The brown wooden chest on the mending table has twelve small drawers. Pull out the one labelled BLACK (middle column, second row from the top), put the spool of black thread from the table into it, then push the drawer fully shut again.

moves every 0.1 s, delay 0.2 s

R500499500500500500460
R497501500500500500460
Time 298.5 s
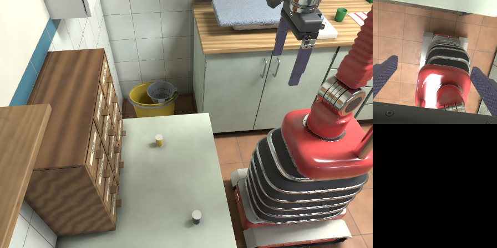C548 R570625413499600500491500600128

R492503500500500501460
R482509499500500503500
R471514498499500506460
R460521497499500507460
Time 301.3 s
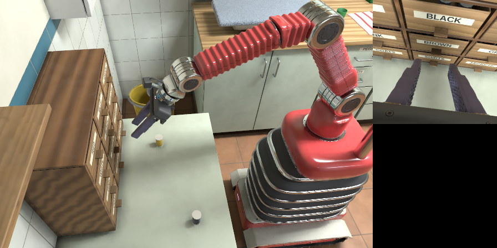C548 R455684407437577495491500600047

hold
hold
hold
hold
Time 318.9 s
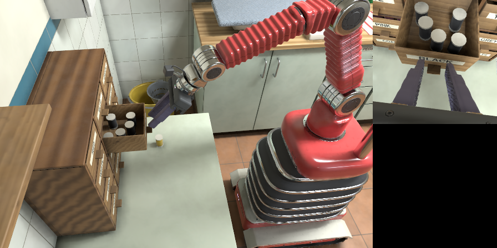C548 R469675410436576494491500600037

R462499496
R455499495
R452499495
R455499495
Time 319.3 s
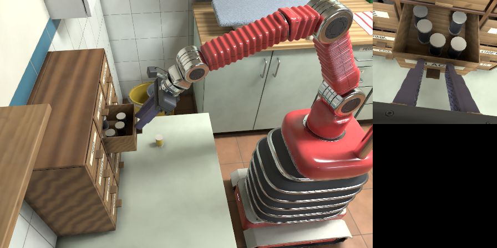C548 R457676409436577494491500600037

R463499496
R471499497
R480499498
R486499498
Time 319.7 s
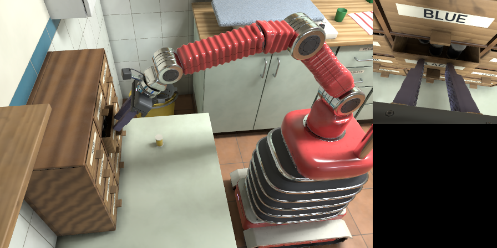C548 R441676407436577495491500600037

R491498499
R493498499
hold
hold
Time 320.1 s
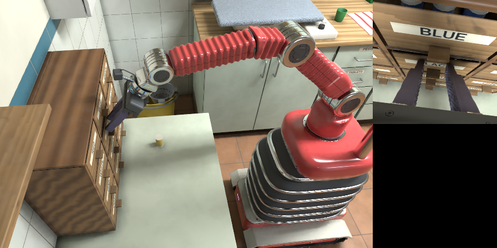C548 R436676407436577494491500600037

R502497500500500501540
R510495501500500501540
R524492502500500500540
R537489503500500500540
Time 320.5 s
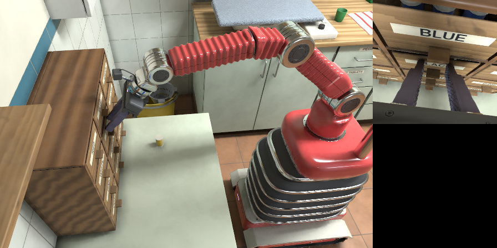C548 R436675407436577494491500600037

R546486505500500500540
R549486506500500500540
R544487505500500500540
R536491504500501499540
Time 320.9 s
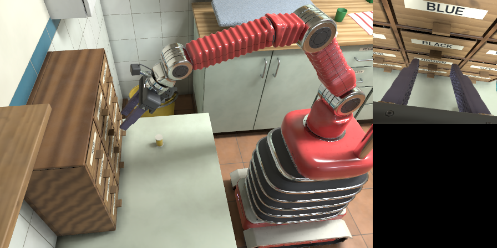C548 R450671408436576494491500600059

R525493502500500499540
R516496501500500499540
R507497501500500499537
hold
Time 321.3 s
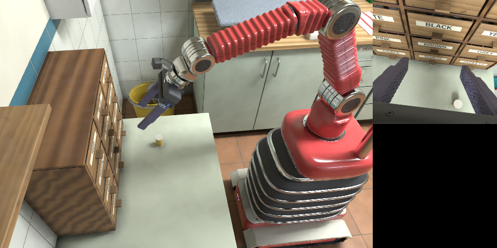C548 R463668409436576494491500600095

R500498501500500500500
hold
R501499500
hold
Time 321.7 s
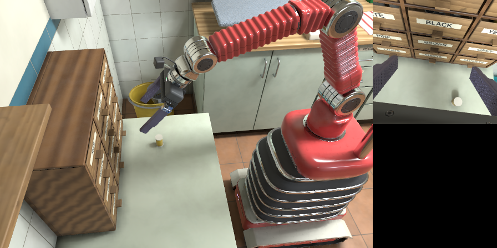C548 R464668409436577494491500600127

hold
hold
hold
hold
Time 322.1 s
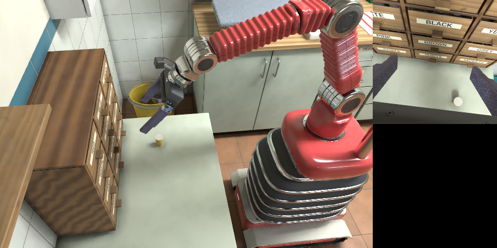C548 R464668409436577494491500600128

hold
hold
hold
hold
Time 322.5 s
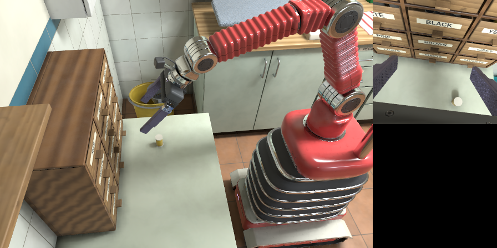C548 R464668409436577494491500600128

done
